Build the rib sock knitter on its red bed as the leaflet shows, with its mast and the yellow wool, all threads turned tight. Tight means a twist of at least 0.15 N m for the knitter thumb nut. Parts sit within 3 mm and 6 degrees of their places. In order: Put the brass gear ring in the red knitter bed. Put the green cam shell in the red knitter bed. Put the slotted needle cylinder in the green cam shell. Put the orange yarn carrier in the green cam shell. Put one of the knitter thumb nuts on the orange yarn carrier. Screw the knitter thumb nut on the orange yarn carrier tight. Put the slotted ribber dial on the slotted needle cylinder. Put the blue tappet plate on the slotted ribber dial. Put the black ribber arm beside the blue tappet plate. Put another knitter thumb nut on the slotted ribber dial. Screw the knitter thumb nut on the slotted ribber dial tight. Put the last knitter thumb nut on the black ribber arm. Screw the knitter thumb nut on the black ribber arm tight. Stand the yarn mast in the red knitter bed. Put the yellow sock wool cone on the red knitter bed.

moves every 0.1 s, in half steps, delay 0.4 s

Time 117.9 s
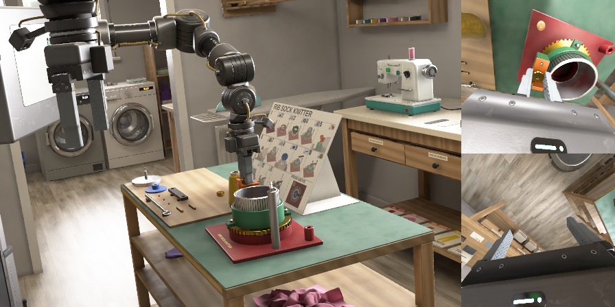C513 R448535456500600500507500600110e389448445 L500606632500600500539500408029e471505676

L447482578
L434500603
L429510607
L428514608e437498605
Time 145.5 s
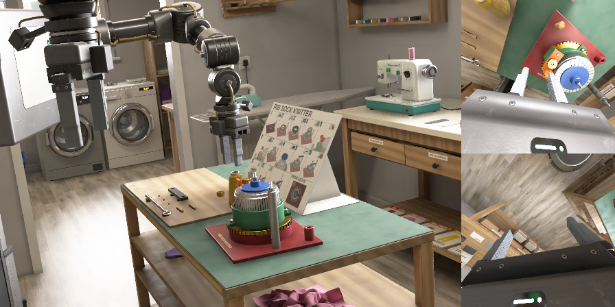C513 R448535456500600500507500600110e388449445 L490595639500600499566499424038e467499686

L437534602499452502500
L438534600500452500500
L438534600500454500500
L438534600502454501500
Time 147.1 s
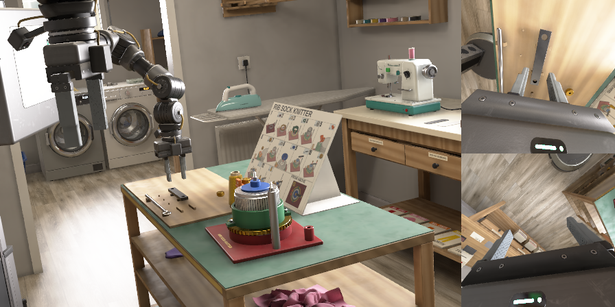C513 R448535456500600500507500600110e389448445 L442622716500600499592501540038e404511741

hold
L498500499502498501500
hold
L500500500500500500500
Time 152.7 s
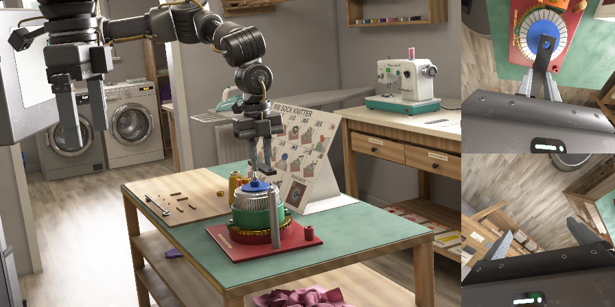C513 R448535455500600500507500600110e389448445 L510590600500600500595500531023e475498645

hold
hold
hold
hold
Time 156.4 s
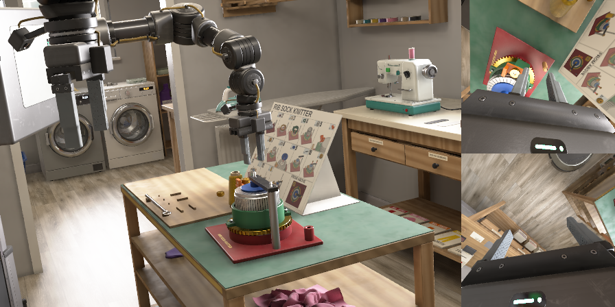C513 R448535455500600500507500600110e389448445 L506596648501600500581499558036e468500685

L491530616500478500500
L491538597500482500500
L491550581500486500500
L497556556501490498500
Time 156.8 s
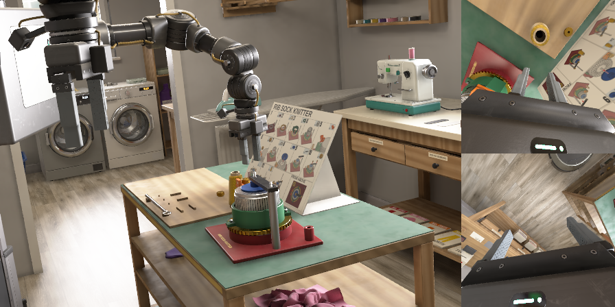C513 R448535456500600500507500600110e389448445 L504603673500600500571500570036e460503701

L498558538501492498500
L498558527501494498500
L497552524500496500500
L498540515
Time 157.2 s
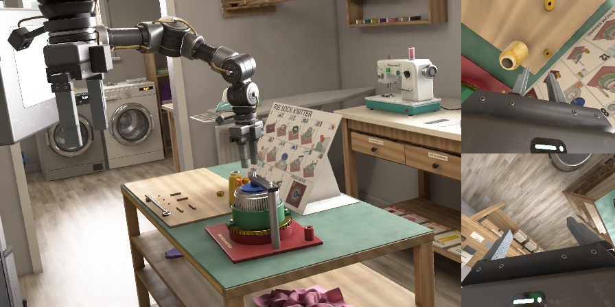C513 R448535456500600500507500600110e389448445 L502611692500600500562500578036e454508709

L500528507
L502518501
L500510500
hold
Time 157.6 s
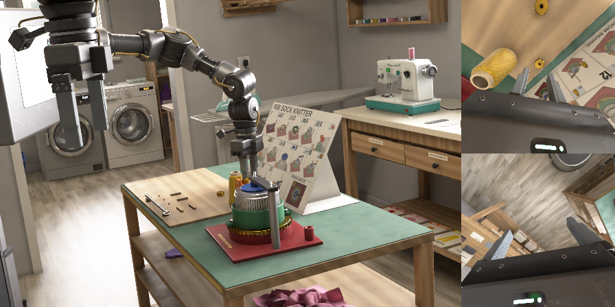C513 R448535455500600500507500600110e389448445 L502622698500600500559500581036e453516709

hold
L500500500
hold
hold
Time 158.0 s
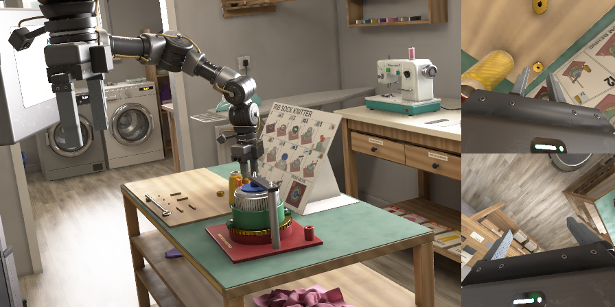C513 R448535456500600500507500600110e389448445 L502626698500600500559500580036e453519708

hold
hold
L501500498
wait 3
L497520501502498501500
L497542501e510522480
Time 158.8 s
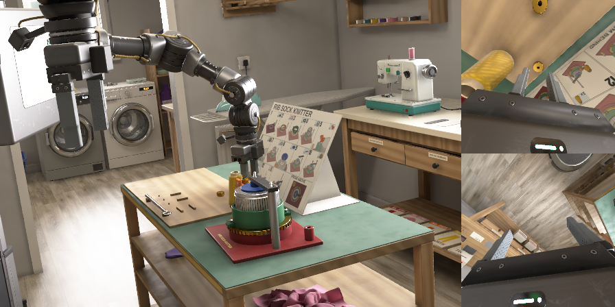C513 R448535456500600500507500600110e389448445 L502626698500600500559500580036e453519708

L497546501
L500534500
L500522500
L500514500
L500506500
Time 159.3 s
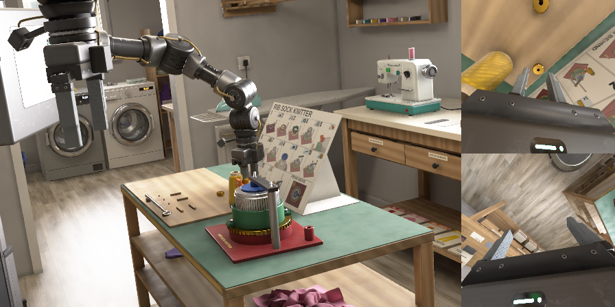C513 R448535456500600500507500600110e389448445 L502630698500600500559500581036e454522706

hold
hold
L500500500500500500464
hold
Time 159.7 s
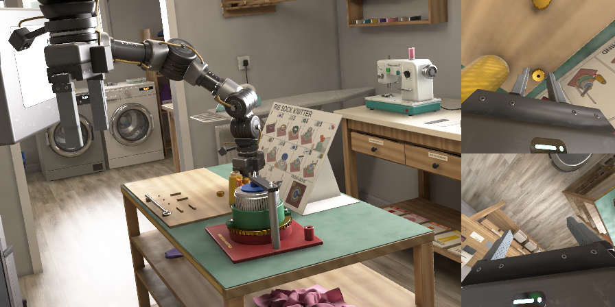C513 R448535456500600500507500600110e389448445 L502636698500600501559500581036e455525703

hold
hold
hold
hold
hold
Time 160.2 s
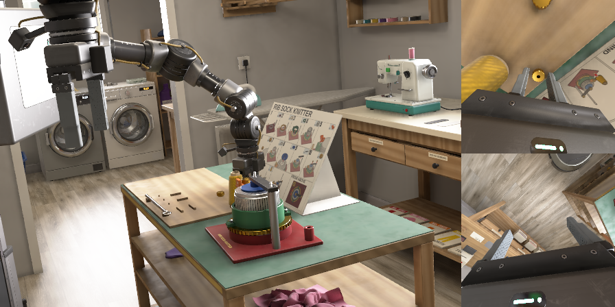C513 R448535456500600500507500600110e389448445 L502636698500600501559500581035e455525703

hold
L499468497
L499436490500498500500
L503408467500494500500
L502402445499492502500
L504398428499490502500
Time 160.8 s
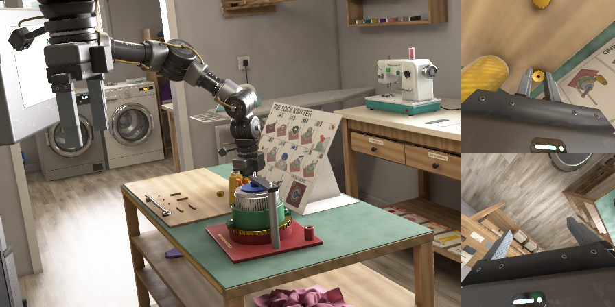C513 R448535456500600500507500600110e389448445 L502636698500600501559500581024e455525703

L503406420499488502500e512446491
L505424405500486500500e525454473
L506446392500486500500
L506458380500484500500
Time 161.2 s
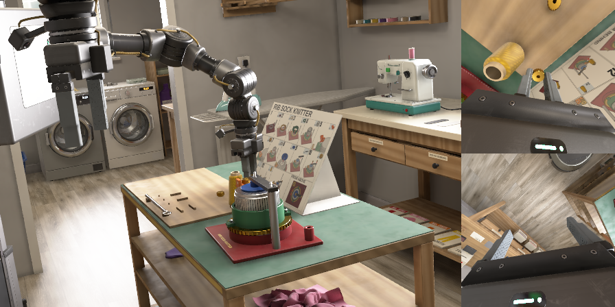C513 R448535456500600500507500600110e389448445 L502617691500600500555500583024e454515708

L506464378499484502500
L506464378499482502500
Re499500502 L505466379500482500500e540482421
L505464379500484500500e540466414
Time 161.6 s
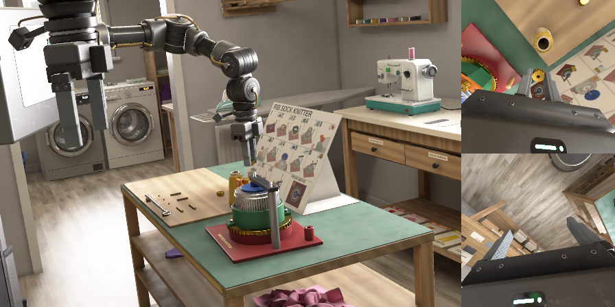C513 R448535456500600500507500600110e389448445 L503603671500600500547499588024e458506703

L505464379500484500500e536466409
L505464379499484502500e530466404
L504468384500484500500e525472401
L506472404500486500500e516474414
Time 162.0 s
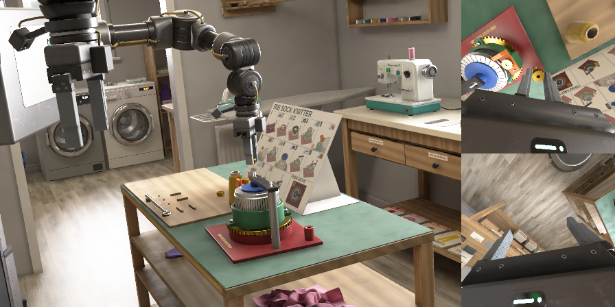C513 R448535456500600500507500600110e389448445 L504596646500600500535499594024e466504689

L505482426498490499500
L502500457498494499500
L501508482
L499514497
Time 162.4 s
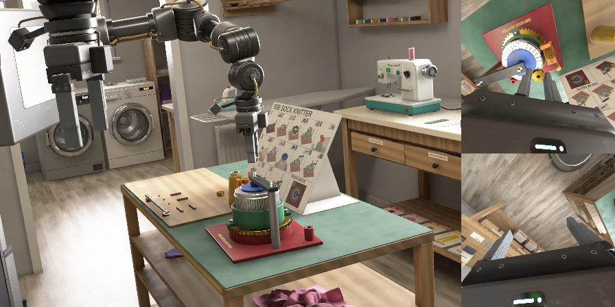C513 R448535455500600500507500600110e389448445 L505589622500600501524499597024e473497670

L499510502500500500500
hold
hold
hold
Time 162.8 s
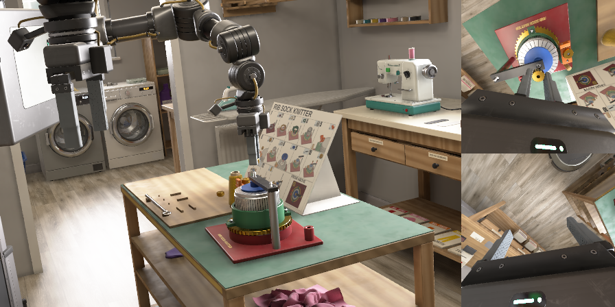C513 R448535455500600500507500600110e389448445 L506589614500600500521500598024e474497660

hold
hold
hold
hold
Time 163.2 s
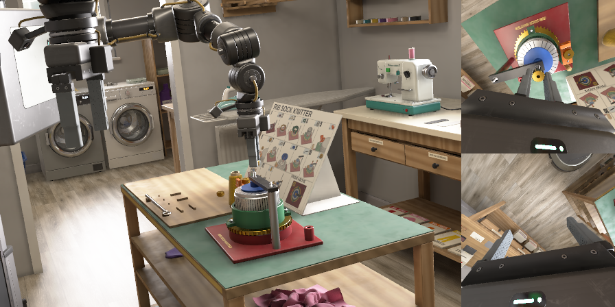C513 R448535455500600500507500600110e389448445 L506590614500600500521500598024e474497660

hold
L500508500
L499514502
L499518502
L499516502
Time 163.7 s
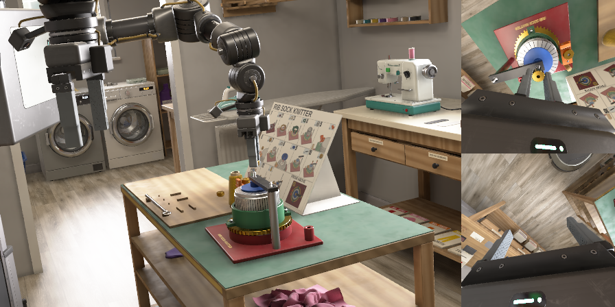C513 R448535456500600500507500600110e389448445 L506590614500600500521500598024e474497660

L499516502
L500514500
L500516500
L500514500
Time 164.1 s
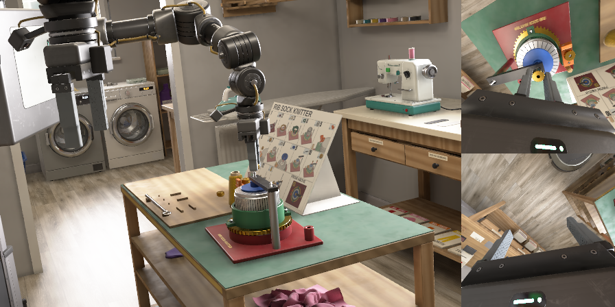C513 R448535455500600500507500600110e389448445 L506593614500600500521500598024e474499660

hold
hold
hold
L500506500500546500500
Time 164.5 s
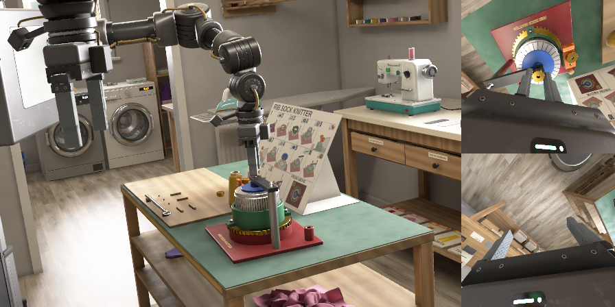C513 R448535455500600500507500600110e389448445 L506596614500600500521500598024e474501660

L500506500500594500500e500478488
L500506500500620500500
L502506501500622500500
L502506501502620501500
L502506501502622501500
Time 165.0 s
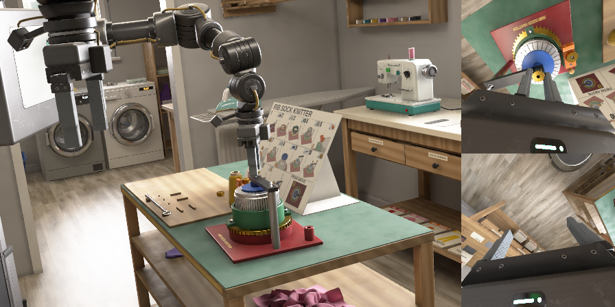C513 R448535455500600500507500600110e389448445 L506596614500600500530500595024e474501659

L502506501500622500500
L503506502500622500500e499494497
L503506502500622500500e500504496
L503506502500620500500e500504500
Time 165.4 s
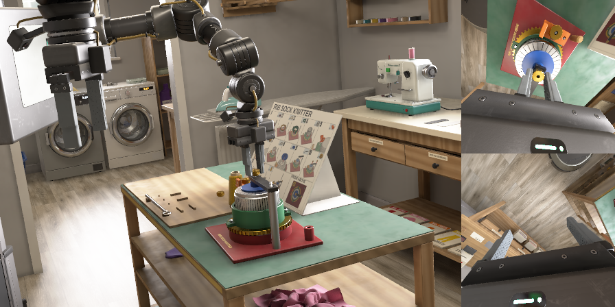C513 R448535455500600500507500600110e389448445 L505596614500600500591500541024e474496657

L503506502500622500500e501506498
L503506502502620501500
L504506500502620501500e501506498
L504506500500620500500e501512503
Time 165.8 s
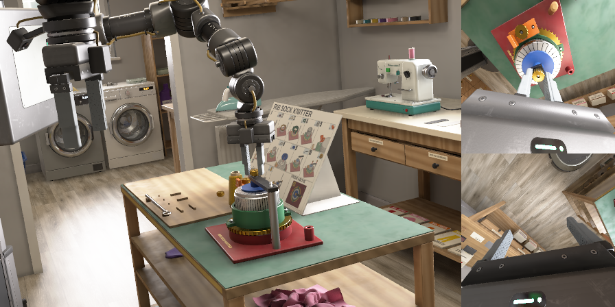C513 R448535455500600500507500600110e389448445 L505596614500600500591500459024e474494656

L504506500500622500500
L504506500500622500500e500502496
L504506500500622500500e501508498
L504506500500620500500
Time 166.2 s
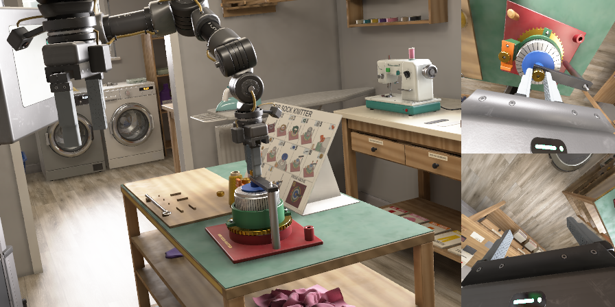C513 R448535456500600500507500600110e389448445 L505596614500600500529500404024e474493655

L504506500500620500500e500502496
L504506498500620500500e500504500
L504506498500622500500e501510498
L503506499500622500500e501508494
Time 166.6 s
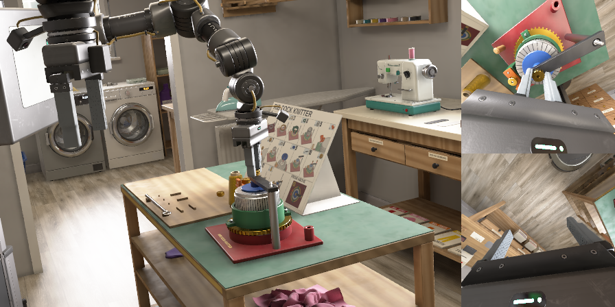C513 R448535456500600500507500600110e389448445 L505596614500600500447500415024e474494656

L503506499500622500500e500502496
L501506498500614500500e500504500
L501506498502574501500
L501506498501530503500
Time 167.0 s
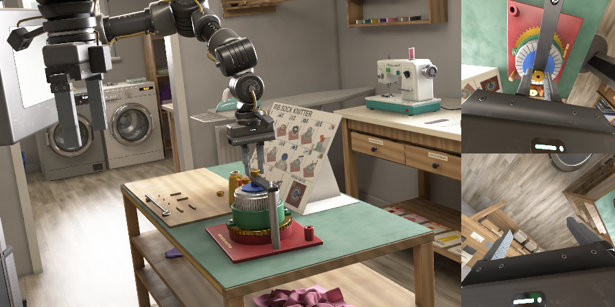C513 R448535456500600500507500600110e389448445 L505596614500600500401500483024e474493656

hold
L501506498500502500500
hold
hold
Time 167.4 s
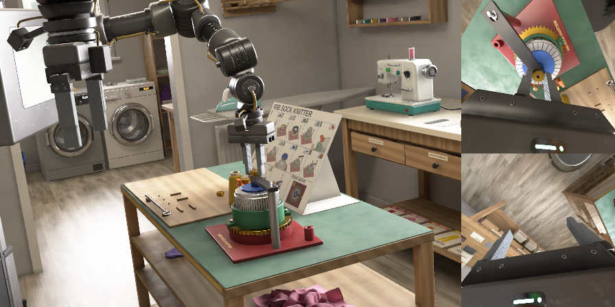C513 R448535456500600500507500600110e389448445 L506596614500600501415500553024e474493656

L501506498500500500510
L501506498500500500508
hold
hold
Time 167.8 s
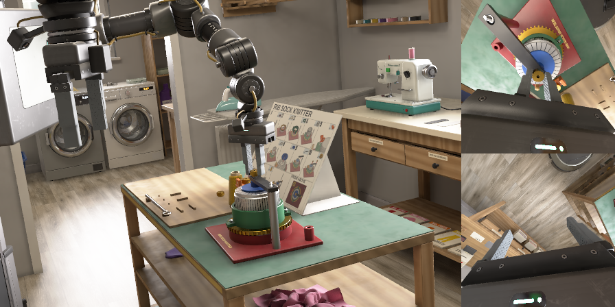C513 R448535456500600500507500600110e389448445 L506596614500600501417500556024e474493655

L500500500500492500500
L497496501500452500500
L499494502500408500500
L501496503500384500500
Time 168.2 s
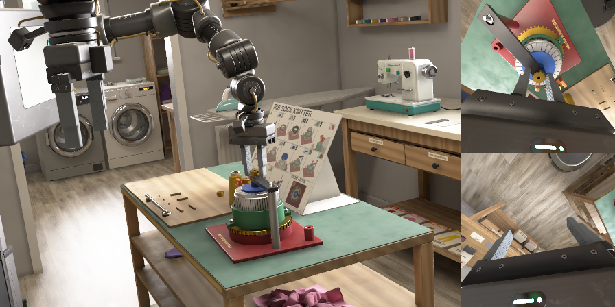C513 R448535455500600500507500600110e388448445 L506597614500600501417500556032e474494655

L502500501500378500500
L500500500501380498500
L498500499501378498500
Re501500498 L500500500501378498500e499520509
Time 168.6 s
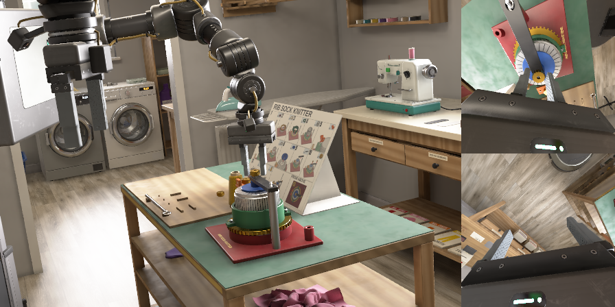C513 R448535455500600500507500600110e389448445 L506596614500600501401500516032e474496656

L500500500500378500500e501512503
Re500498500 L500500500498378499500e499498502
L497500501500378500500
L500500500501378498500e501498498
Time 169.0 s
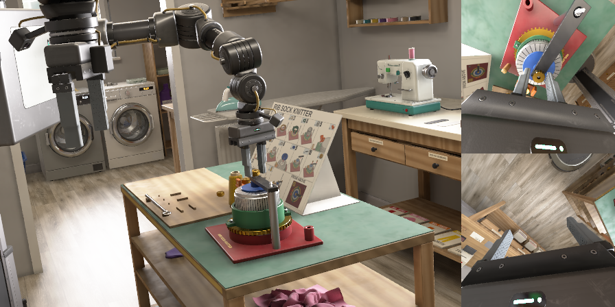C513 R448535455500600500507500600110e389448445 L506596614500600501424500435032e475502659

L500500500500378500500
L500498500500378500500e500496500
L497502501500376500500e502498501
L500498500501380498500e501492498
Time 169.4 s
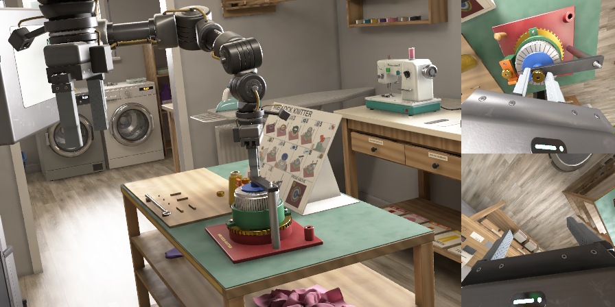C513 R448535455500600500507500600110e389448445 L506596614500600500499500400032e474503660

L500500500500378500500e500500500
L500500500500378500500e500504500
L500500500500378500500e501498498
L500500500500378500500e500500500
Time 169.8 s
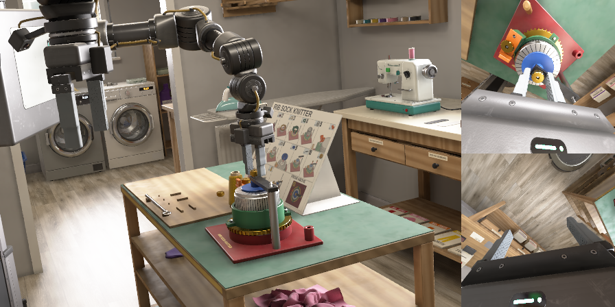C513 R448535455500600500507500600110e389448445 L506596614500600500576500435032e474503660

L500500500500388500468e501496498
L499502502500428500500
L500496500500470500500
hold
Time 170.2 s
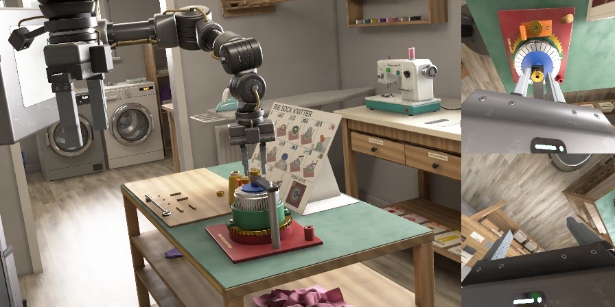C513 R448535456500600500507500600110e389448445 L506596614500600500599500515032e474503660

L501502503500500500500
hold
L502502501500508500500
L502502501500548500500
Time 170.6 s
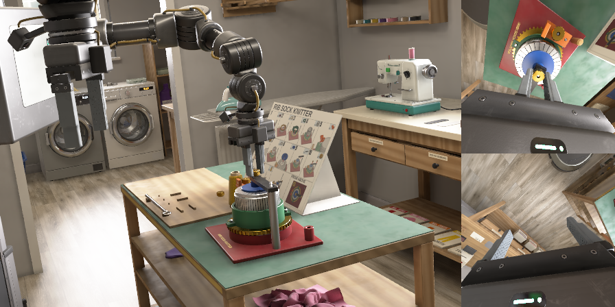C513 R448535455500600500507500600110e389448445 L506596614500600500583500556022e475503660

L502504501500592500500e501478491
L502504501500616500500
L502504501500624500500
L502504501500626500500e499470486
